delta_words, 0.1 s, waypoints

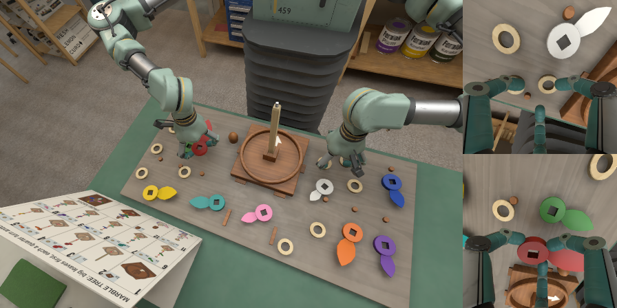R -165 615 356, 0 100 0, 58 1 82, 41, tips 0 -34 135, 17 10 129, -25 20 134. L 244 636 298, 0 100 0, -84 0 -54, 52, tips 0 34 136, 30 -17 136, -30 -17 135. Base. Camera 684, -9 88 46, 100 10 0

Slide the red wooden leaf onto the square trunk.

R right 1 up 42 away 1 tipaway 0 close 15t500509495i503502502m506486494 L right 0 tipaway 0 close 1t500500500i500501500m500500500 B500499500
